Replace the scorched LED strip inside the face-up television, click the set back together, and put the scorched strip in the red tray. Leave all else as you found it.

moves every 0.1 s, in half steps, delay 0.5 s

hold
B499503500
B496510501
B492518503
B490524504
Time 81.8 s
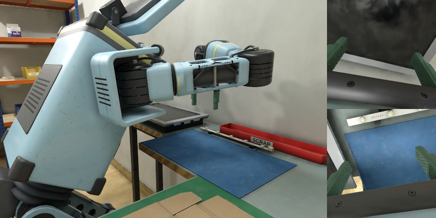C513 R542553486500600501561501421110e564509413 L492547568500600500440500580110e416503578

B489525504
B491520503
B495512502
hold
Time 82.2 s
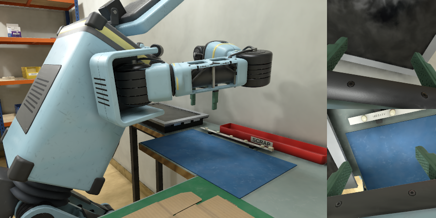C513 R540553488499600501561501421110e563509414 L490547570499600500440500580110e415503579

hold
hold
hold
hold
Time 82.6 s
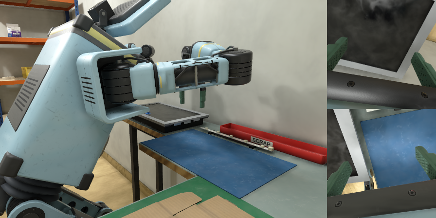C513 R529553495500600501562500422110e554509420 L478547576500600500439500579110e404503584

hold
hold
R500500503500510500500 L497502506500510500500
R500500508500522500500 L493504516500522500500
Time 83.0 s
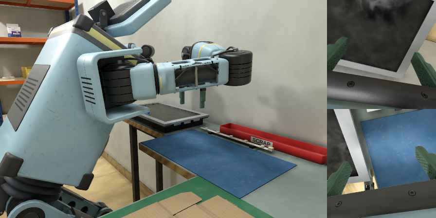C513 R530553495500600501562501422110e553509421 L479547576500600500439500579110e403503585

R500500511499534501500 L489506525500534500500
R500502514499544501500 L488508531500542500500
R500502517499548501500 L487508532499546501500
R500502517499548501500 L486508531500548503500
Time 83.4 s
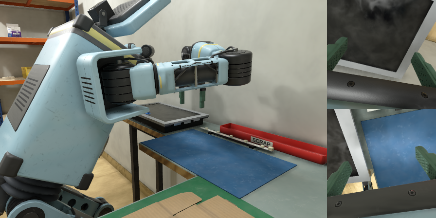C513 R530553495500600501561501421110e553509421 L479547576500600500439500579110e403503585

R501502516500548500500 L484508532500548500500
R501502516500548500500 L486508531500548500500e484504501
R501502516500548500500 L487508532500548500500e487502501
R501502516499546499500 L486506534500548500500e487504501
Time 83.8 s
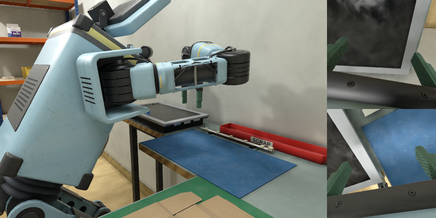C513 R529553497499600500537500407110e552509423 L476548582500600500463500593110e400505585

R501502516499546499500 L484508532500548500500e487506501
R501502516500548500500 L486510531500548500500e486504500
R501500516500548500500e496494513 L486506531500546500500
R501500516499548499500e494488511 L484504532500546500500
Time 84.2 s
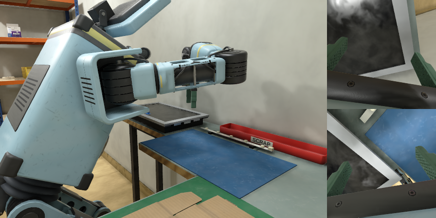C513 R530554501498600500501500400110e551509427 L473550588499600499499501600110e398507586

R501500518500548497500 L484506532501548499500
R503502517500548497500 L484510530500548497500
R503504514500546497500 L484510530500548500500
R501502516501544499500 L486506531500546500500
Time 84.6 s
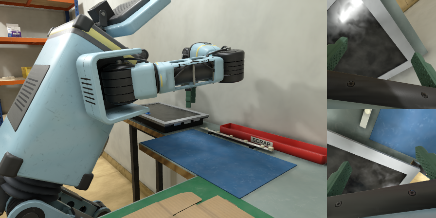C513 R530554504498600500466499406110e550508430 L470552596499600499534501594110e395507586

R501502513501538499500 L489504525501538499500
R503500509500528500500 L491504517501526499500
R501500504500514500500 L494502508500514500500
hold
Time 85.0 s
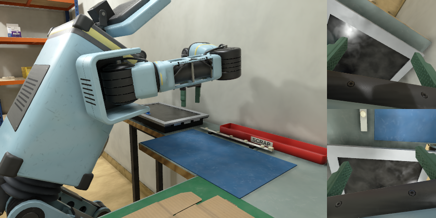C513 R530554508499600499435499424110e549507433 L466553602500600499565501576110e392509586

L500500500
hold
R499502499 L499504499
R493522490 L492524494
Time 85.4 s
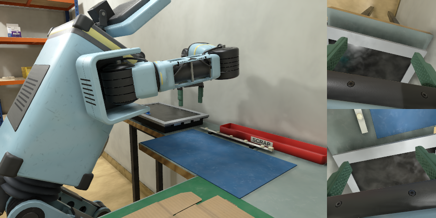C513 R531554510500600500418500443110e548506435 L464554607500600500582500558110e390510586

R487544479 L482546490500502500500
R482562467 L473566487
R482570465 L472576486
R483568474 L482570487
R490554490e503520494 L493554490500502500500e490510499
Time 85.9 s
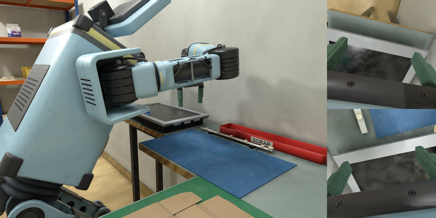C513 R530555510500600500418500443110e548506435 L464555607500600500582500557110e390510586

R491530506 L503532489
R489510514 L510510485
R487502518 L511500480
R486500520 L513498479
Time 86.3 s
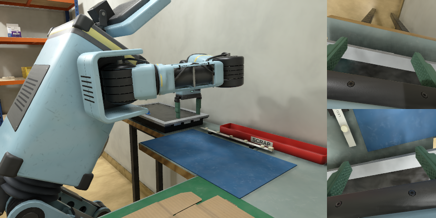C513 R527569503500600500418500443110e551513430 L458570604500600500583500556110e384515586

R484500521 L514500477
hold
L516500476
hold
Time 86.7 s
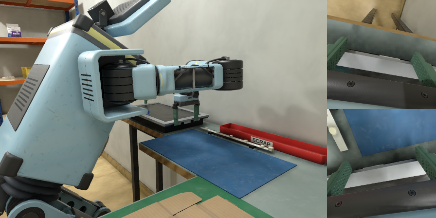C513 R525574504500600499417500444110e550516431 L459575602499600501583500556110e383517586

R484494521 L516494476
R484458521 L517460477
R484424521 L517428477
R482434518 L517438475
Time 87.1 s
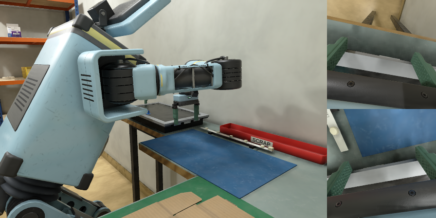C513 R525574504502600497417500444110e550515433 L459575602498600502583500556110e384517586

hold
hold
L519498479
R483494520
R486494514 L520496472
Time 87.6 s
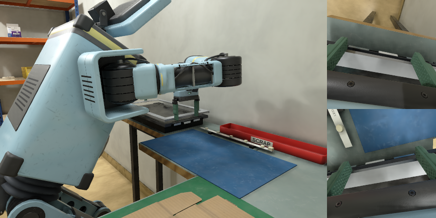C513 R525567504502600497418500443110e550512433 L459568602498600503583500556110e383515586

R493494496 L527498453
R499494473 L536498431
R509494449 L544496408e521492502
R515494435 L550496391
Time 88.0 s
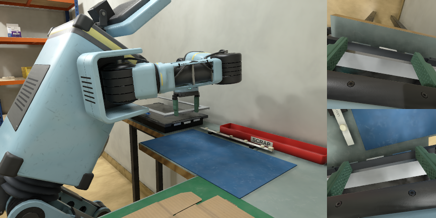C513 R525565504502600496418500443110e550511433 L459566602498600503583500556110e384514586

R519496425 L552496382
R519496420507498504500 L553498377
R520496418 L553498374e561492499
R520496418e495500395 L555498373
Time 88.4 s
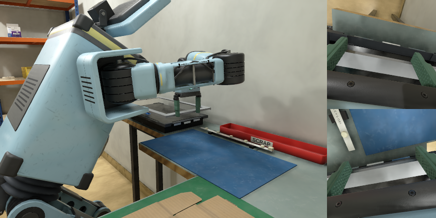C513 R527564499502600496417500444110e551511428 L460566597498600503583500556110e385514586

R520496418 L555496373
R519494420 L553494374493498493500
R519496420 L552496373
R519496420508496506500 L553496374e586494479
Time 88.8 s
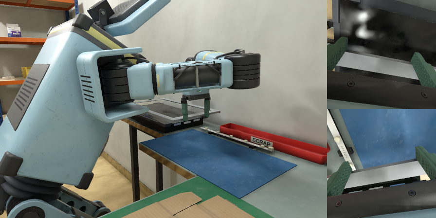C513 R535564480502600497417500444110e555512407 L468565578497600503583500556110e393513587

R519498420 L553496374e591492472
R520498421 L553496374e592490465
R519498422 L553496374
R519498422 L555496373
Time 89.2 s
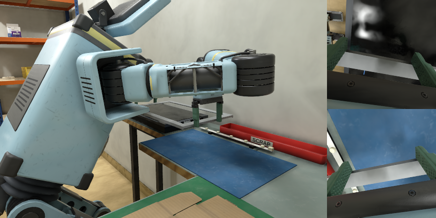C513 R543564458503600497417500444110e552513383 L476565556497600504583500555110e407511585

R517500421 L555498373
R517498421e442516439 L555496373e588498438
R519498422e444516446 L553494372e587496431
R519498422e445512453 L553494372490496493500e581498426
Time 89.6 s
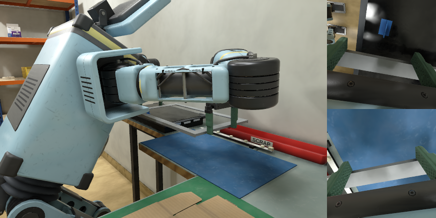C513 R551564436503600497417501444110e542514361 L484565534497600504583500555110e425509580

R520498424e449508460 L555492373e575498420
R519506428507494507500 L553500377e570504417
R513530442 L546524393e556516428
R503556463 L537550413
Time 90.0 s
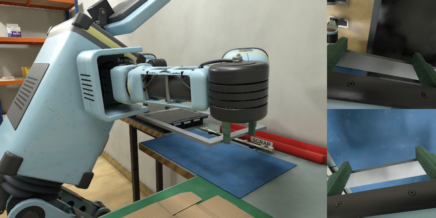C513 R559564414503600497417501444110e529517344 L492566513497600504583500555110e443509569

R493570493 L527564442
R487568515 L520564466
R483554525 L517550475
R483540525 L516534476
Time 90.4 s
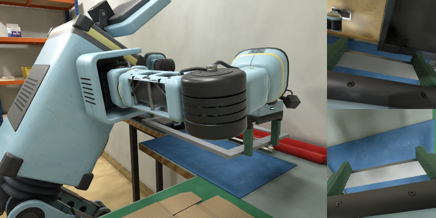C513 R567564393503600497417501444110e517519335 L500566491496600505584501555110e459508553

R483530525 L516522473
R483522525 L514516475
R481512527 L516508476
hold
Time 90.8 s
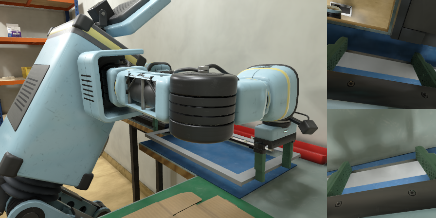C513 R570577385503600497417500444110e513519332 L503579483496600504584501555110e465515546

hold
R490502518 L510504485
R496502510 L503500492
R503502500e500506497 L497496500
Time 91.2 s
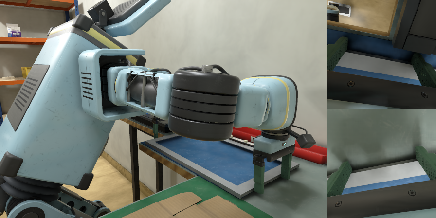C513 R570584384503600497417501445110e514519332 L503585483497600504584501555110e465519546

R507498490e499508499 L494488508e490488515
R507474490 L496468510
R503446497 L497444506
R497424506 L496424507
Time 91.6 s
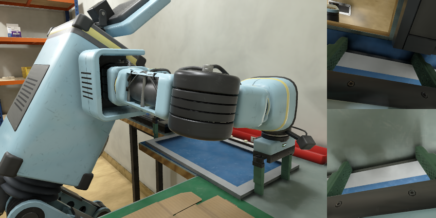C513 R570584384502600497417501445110e514519332 L503585483498600502584501555110e464519547

R494412520 L493414518
R484432552 L486434548
R473460583 L477460579e449474559
R468480599 L471480596
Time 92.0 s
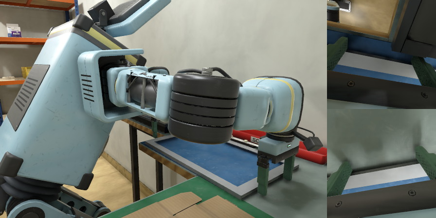C513 R572582383500600500418500442110e514520332 L502582484500600500583500556110e463517550

R467488603 L468490599
R467494603500502500500 L470496597
R467494603 L470494597
R467492603 L468494599e423500550
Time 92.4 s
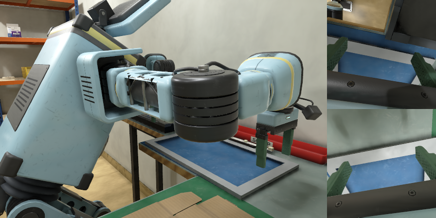C513 R570566388500600500418500442110e516518333 L500566489500600500583500556110e459509555

R467492603e562490568 L468494599e419496546
R465492602e560484575 L468494599
R467492603e556484582 L470494597
R467494603e552486589 L470494597
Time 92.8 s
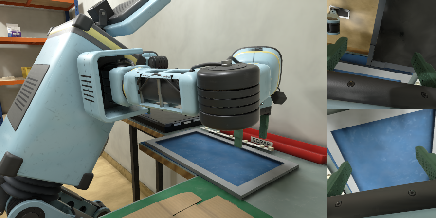C513 R562563410500600500418500443110e527517342 L494563510500600500583500557110e443508569

R467492603e546484595 L471492599
R467492603 L470492597
R468494602 L468494599500502500500
R467494600 L468494599e439500510
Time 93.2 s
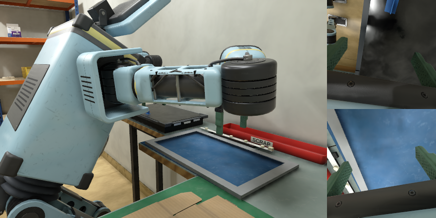C513 R555561433500600500418500443110e540515357 L487561532500600500583500556110e426508580

R465494602501500499500 L470494597
R467492603 L470492597
R467492603 L468496599
R467492603e494488607 L468494599
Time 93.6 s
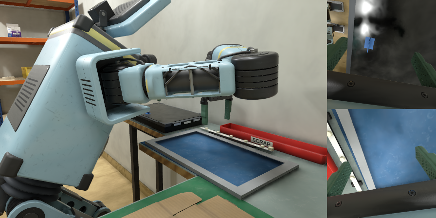C513 R547559455500600500418500443110e551511379 L480560553500600500583500556110e409510585

R468494602e485486607 L470494597
R468494596e480486599 L473492592
R471494588e477490588 L475494583
R480494568e478498566 L480496565
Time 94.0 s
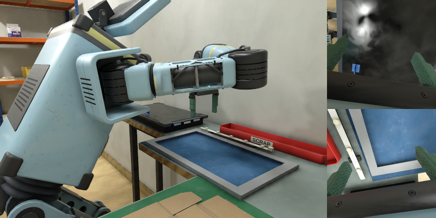C513 R539558478500600500418500443110e554509402 L473558575500600499583500556110e397510586

R487496547 L486496545
R493498524 L494496523
hold
hold
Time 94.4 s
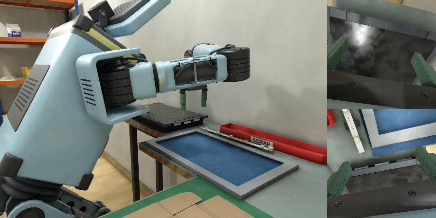C513 R532556500500600500418500443110e552507425 L467557596500600499583500556110e390511586

hold
L500500500
hold
R501512496 L499512499
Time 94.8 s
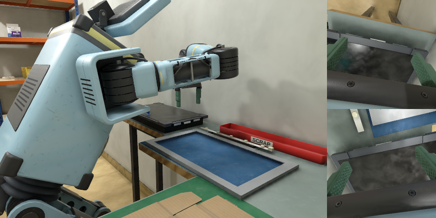C513 R528556511500600500418500443110e548506436 L463556606500600499583500556110e389511586

R503534489 L497534497
R506556483 L496556499
R507570482 L496570499e489518500
R506572483 L497572497e494514500
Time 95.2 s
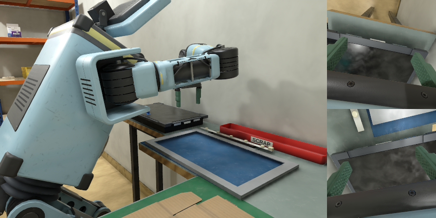C513 R528556511500600500418500443110e548506436 L463556606500600500583500556110e389511586

R501560490 L499560496e497516500
R497540503 L503540492
R490518513 L510520485
R487502521 L516504479
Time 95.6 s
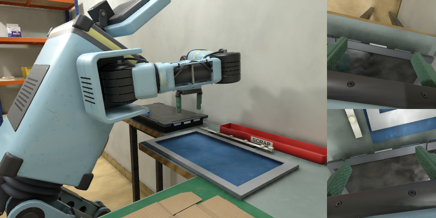C513 R529564508500600500418500443110e549510434 L463565606500600500583500556110e388514586

R484500524 L516498476
R481500527 L520500472
R480500528506500503500
L521500470
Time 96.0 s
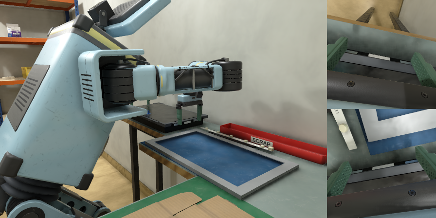C513 R529576507500600500418500443110e550517432 L463576605500600500583500556110e387517586

hold
hold
R480482528 L521484470
R479464527 L523466472
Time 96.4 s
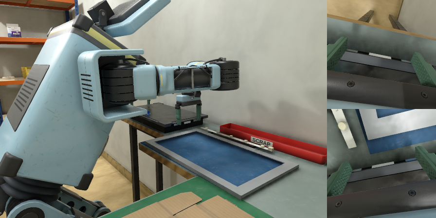C513 R528576508502600497418500443110e549517435 L463576604498600503583500556110e389517587

R479450527 L521456470
R476450524 L521458470
R476466524 L524472470
L524486470
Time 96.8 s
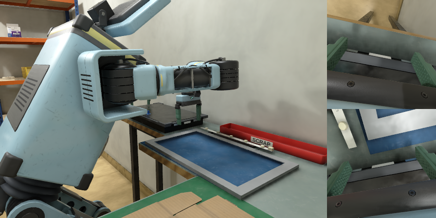C513 R528575508503600496418500443110e549516436 L463576604498600504583500556110e389517587

R477492525
hold
R479492521 L524494468
R486492503 L531494449
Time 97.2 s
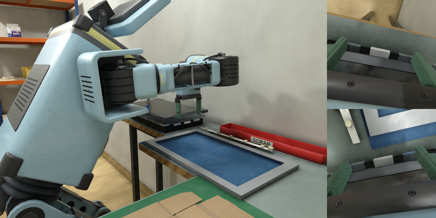C513 R528567508503600496418500443110e549513436 L463569604497600504583500556110e388515587

R494494477 L540494424
R503494452e520496435 L549492398e528492500
R509494435 L554492382e537490500
R513492425 L559492372
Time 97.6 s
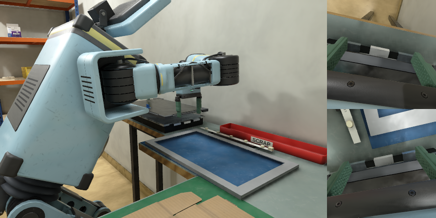C513 R529567508503600495418500443110e549512436 L463568604497600504583500556110e389515587

R516492422 L559494366
R517492421 L560492365
R516494419510498507500 L559492363e571496492
R516494419 L559494363e575490488
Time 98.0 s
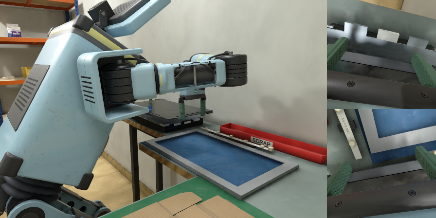C513 R533567496503600496417500444110e552512426 L468568593497600504583500556110e391514587

R516494419 L559494363
R517494421 L557492365
R516496419 L556494363
R517494421 L557492365e592496465
